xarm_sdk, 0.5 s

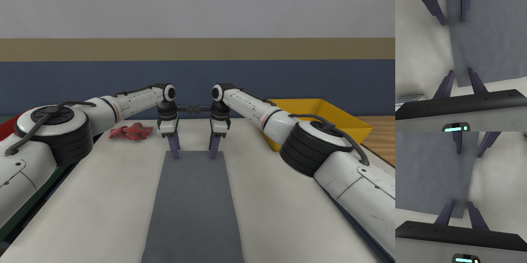R 621 -63 15, -5 9 -99, 100 1 -5, 45. L 621 89 15, -5 -9 -99, -100 0 5, 45. Base. Head 0 35. Camera 157 0 451, 81 0 -58, 0 -100 0
right.set_servo_cartesian([621.2, -63.0, 14.9, -177.4, -5.4, 90.1])
right.set_gripper_position(299)
left.set_servo_cartesian([621.1, 89.3, 14.8, 177.3, -5.1, -89.6])
left.set_gripper_position(300)
base.move(0.0, 0.0, 0.0)
head.move(-0.1, 35.5)

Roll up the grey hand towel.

right.set_servo_cartesian([619.1, -63.0, 11.7, -176.9, -5.4, 90.1])
right.set_gripper_position(205)
left.set_servo_cartesian([619.0, 89.3, 11.6, 177.4, -5.0, -89.6])
left.set_gripper_position(207)
base.move(-0.1, 0.0, 0.0)
